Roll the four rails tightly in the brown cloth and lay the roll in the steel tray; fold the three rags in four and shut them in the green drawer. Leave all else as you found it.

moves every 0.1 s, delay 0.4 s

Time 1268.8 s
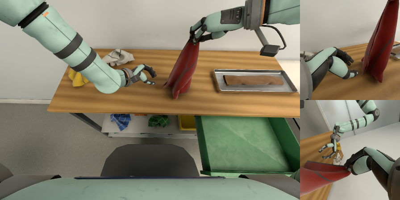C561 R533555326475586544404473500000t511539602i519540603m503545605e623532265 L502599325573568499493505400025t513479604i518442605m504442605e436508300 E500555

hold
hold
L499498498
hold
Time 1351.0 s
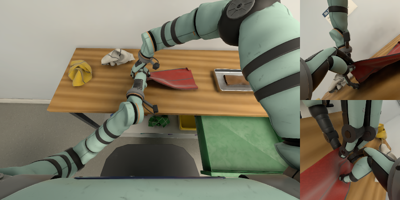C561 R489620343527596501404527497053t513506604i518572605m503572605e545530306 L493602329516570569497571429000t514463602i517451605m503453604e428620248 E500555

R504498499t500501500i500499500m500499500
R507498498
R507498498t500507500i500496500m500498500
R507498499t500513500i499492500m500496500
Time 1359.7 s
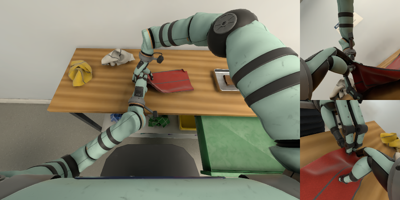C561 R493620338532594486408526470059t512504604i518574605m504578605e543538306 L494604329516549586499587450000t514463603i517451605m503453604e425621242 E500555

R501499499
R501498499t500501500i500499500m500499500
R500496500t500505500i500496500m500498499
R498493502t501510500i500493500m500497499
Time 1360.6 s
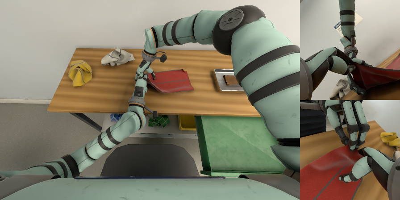C561 R495618338532594485408527470048t513510605i518569605m504572605e544537306 L494604329516549586499587450000t514463603i517451605m503453604e425621242 E500555

R495495498t500503500i500495500m500494500
R495496498t500504500
R495498497t500506500i500495500m500494500
R496499497t500504500i500495500m500490500
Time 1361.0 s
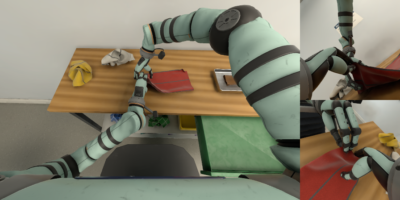C561 R494616339532594485408527470038t513515604i518564605m504568605e542537306 L494604329516549586499587450000t514463603i517451605m503453604e425621242 E500555

R496498497t500506500i500493500m500489500
R497498498t500509500i500495500m500490500
R498498498t500504500i500495500m500495500
R498499497t500504500i500495500m500495500
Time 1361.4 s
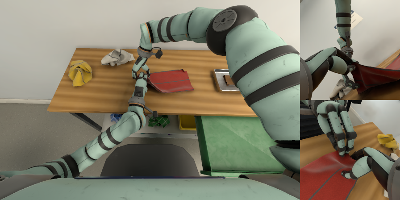C561 R491615339532594485409527470029t513519604i518559605m504562605e541537306 L494604329516549586499587450000t514463603i517451605m503453604e425621242 E500555

R498499497t500504500i500495500m500495500
Ri500495500m500495500
R500498499t500505500i500495500m500495500
Rt500505500i500494500m500495500
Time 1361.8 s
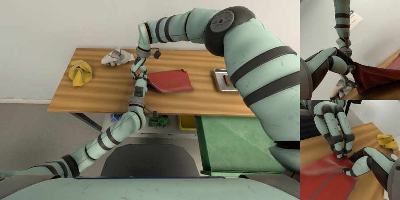C561 R490615338532594485408527470012t513527605i518553605m504550605e540537305 L494604329516549586499587450000t514463603i517451605m503453604e425621242 E500555

Rt499505500i500494500m500495500 Lt500493497
Rt499506500i500494499m500495500
Rt500508499i500493498m500495499
Rt500509497m500496498
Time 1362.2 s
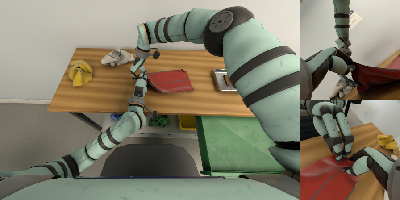C561 R489615338532594485408527470003t513530605i518547606m504545605e539537305 L494604329516549586499587450000t514463603i517451605m503453604e425621242 E500555

Rt501517494i499490496m500493496
Rt502523491i498486494m501491495
hold
hold
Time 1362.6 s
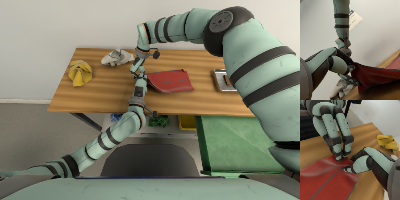C561 R489615338532594485408527470000t513531606i519543606m503542607e539537305 L494604329516549586499587450000t514463602i517451605m503453604e425621242 E500555

hold
hold
R501498499500501501500 L500499498
R502495499502503503500 L500501495
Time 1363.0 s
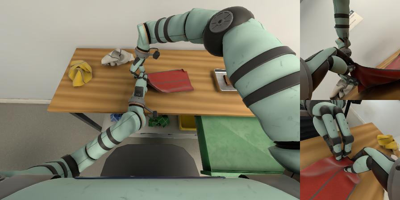C561 R489615338532594485408527470000t512531606i515542605m505541606e539537305 L494604329516549586499587450000t513464603i517452605m503453604e425621242 E500555

R504492499505505505500 L500502491
R505489499506507507500 L500503490
R504488499506507507500 L500504490
R504489499506507507500 L500504490
R504490499506506507500 L500504491
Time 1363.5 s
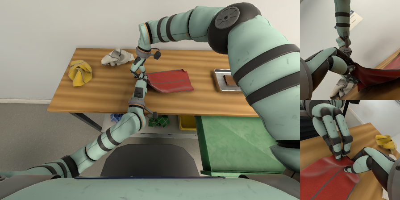C561 R489614338529595487407525473000t512531606i515542605m506541606e541536305 L494605328516549585499587450000t513464602i517452605m503453604e425621241 E500555

R502493499504504504500 L500502494t500497499i500505499m501500500
R501496499 Lt500505501i500499500m500497501
Lt499511502i501495501m500495501
Lt499511502m500495501
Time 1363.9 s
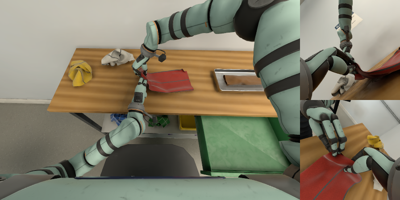C561 R490610339518598494402517486000t511531606i515541605m506541606e551528306 L493607324516549586499587450000t513464602i517452605m503453604e423621237 E500555

hold
Lt500503500
hold
Lt500501500i500498500m500499500
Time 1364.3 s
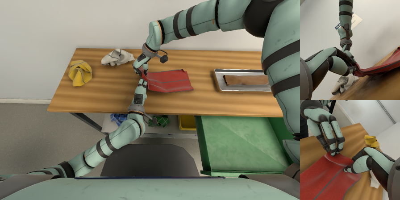C561 R491609339516599495402515488000t511531606i515541605m506541606e555526306 L493608323516549586498587450008t513470604i518449605m504449605e423621236 E500555

Lt500504500i500496500m500496500
hold
hold
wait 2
L500498498
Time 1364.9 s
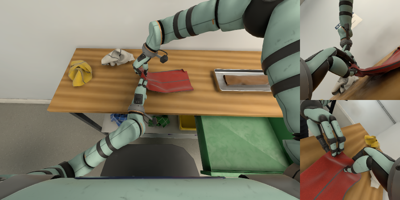C561 R491609339516599495402515488000t511531606i515541605m506541606e554526306 L493608323516549586499587450018t512476604i518445606m504445606e423621236 E500555

L496497494499501500500
L493496489499501499500
L491496487499501499500
L491496487498502499500
L491496487
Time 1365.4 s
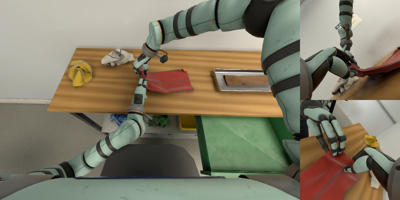C561 R490609339516599495402515488000t511531606i515541605m506541606e554526306 L493607323517549585498587450023t512479604i518443606m504443606e423621236 E500555

R501498499500500501500 L490496488499501499500
R503497499500500502500 L485496496498502499500
R505495499501500503500 L480495505498504499500
R506494500502499504500 L477495508498504499500
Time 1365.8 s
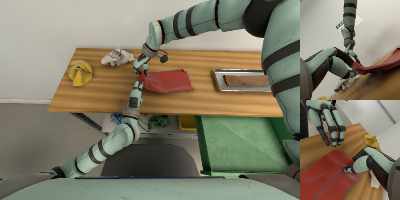C561 R491609339516599495402515488000t511531606i515541605m506541606e554526306 L489606318519551584498585448023t512479604i518443606m504443606e418620232 E500555

R506494500502499504500 L476496509497504499500
R506494499501500504500 L477496509497504499500
R507493499501500504500 L477495508497504499500
R507493499501500504500 L476495508497504499500e472480506
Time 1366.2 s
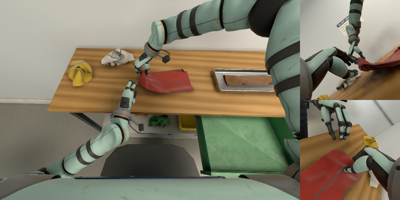C561 R492608339512599496401512488000t511531606i515541605m506541606e557526306 L482605317524553581497584446023t512479604i518443606m504443606e409617231 E500555

R506494499501500504500 L477495508498504499500e473479505
R507494500501500504500 L477496508498503499500e474476505
R507494500501500503500 L478496508497503500500e477476504
R504496499501500502500 L487497505498502500500e487486503
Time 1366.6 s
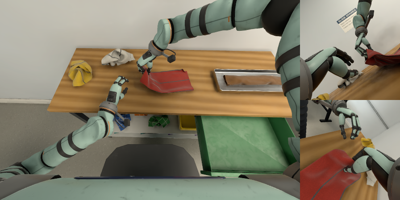C561 R494606339506600499401506488000t511531606i515541605m506541606e563525305 L471604321530557577495581442023t512479604i518443606m504443606e395609236 E500555

L496498501
R501498499
hold
hold
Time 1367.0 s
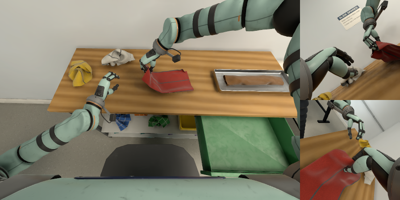C561 R497604339501600500401501488000t511531606i515541605m506541606e568525305 L461603325535560572493579439023t512479604i518443606m504443606e384599238 E500555

hold
L501499498
L502499498
hold
hold
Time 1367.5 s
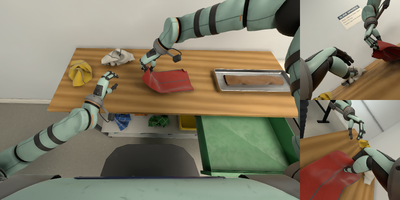C561 R497604339501600500401501488000t511531606i515541605m506541606e569525304 L461602325535560572493579439023t512479604i518443606m504443606e382598238 E500555

hold
R508496500500500503500
R516493501499500507500
R520492500499501508500
R520491500499501508500
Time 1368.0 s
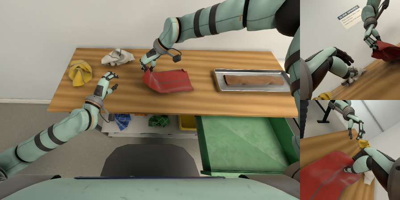C561 R497604339501600500401501488000t511531606i515541605m506541606e569525304 L461603325535560572493579439023t512479604i518443606m504443606e383598238 E500555

R519491501499500508500
R518492501499501507500
R519496501499501507500
R521500501499500508500
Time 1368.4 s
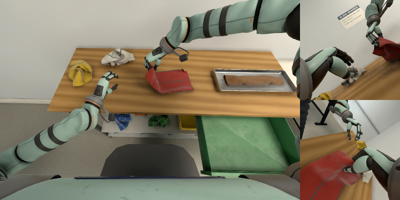C561 R502602340493600500401493489000t511531606i515541605m506541606e577527303 L461603325535560572493579439023t512479604i518443606m504443606e383598238 E500555

R522502501499501508500
R522502501499501507500
R521502501499500507500
R521503501499500508500
